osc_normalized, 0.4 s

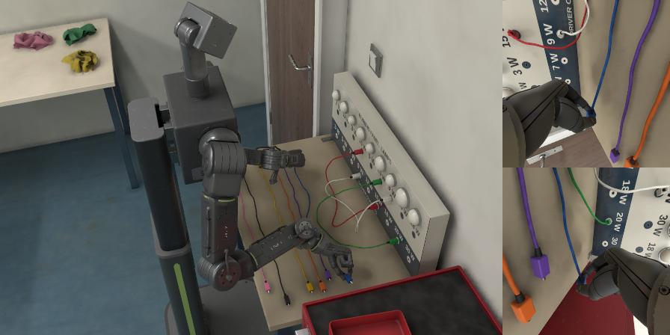R 387 -318 49, 13 -74 -66, 98 21 -5, 2, tips 13 28 105, 15 49 105, 5 37 54, -8 33 49, -18 33 44. L 385 224 49, 11 74 -66, -98 20 6, 2, tips 12 -28 104, 14 -50 105, 6 -36 54, -8 -33 49, -18 -33 44. Base. Camera -55 -1282 1440, 13 73 -67, 97 -23 -6

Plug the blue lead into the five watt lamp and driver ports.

[0.000, 0.005, 0.012, -0.009, 0.008, 0.018, 1.00, 0.000, 0.000, 0.000, 0.000, 0.000, 0.000, 0.000, 0.007, -0.008, -0.006, 0.008, -0.007, -0.004, 0.012, -0.009, 0.002, -0.007, 0.011, 0.001, 0.003, -0.023, 1.00, 0.000, 0.000, 0.000, 0.000, 0.000, 0.000, 0.000, -0.011, -0.008, -0.006, -0.008, -0.007, -0.001, -0.006, -0.004, 0.000, 0.000, 0.000]
